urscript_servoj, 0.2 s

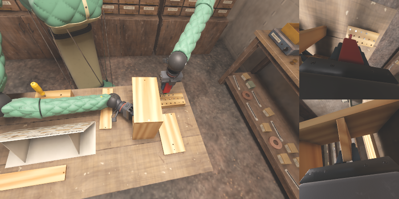R joints 37 30 -84 100 -58 -54 15, 733 47 118, 94 35 0, 0 0 -100, 16. L joints 74 56 -97 115 73 -77 37, 657 264 194, -2 1 -100, 42 91 0, 42. Torso joints 890. Base. Camera 950 -182 868, -35 39 -85, 58 80 13
servoj([0.6498, 0.5245, -1.4684, 1.7483, -1.0187, -0.9389, 0.2685]) # right
rq_move(219) # right
servoj([1.2902, 0.9698, -1.6925, 2.0017, 1.2730, -1.3354, 0.6445]) # left
rq_move(158) # left
set_torso([0.890])
set_base([0.000, 0.000, 0.0000])

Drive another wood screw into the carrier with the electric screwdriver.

servoj([0.6491, 0.5233, -1.4691, 1.7456, -1.0188, -0.9370, 0.2708]) # right
rq_move(255) # right
servoj([1.2981, 0.9679, -1.7119, 1.9986, 1.2724, -1.3218, 0.6467]) # left
rq_move(181) # left
set_base([0.000, 0.000, 0.0002])
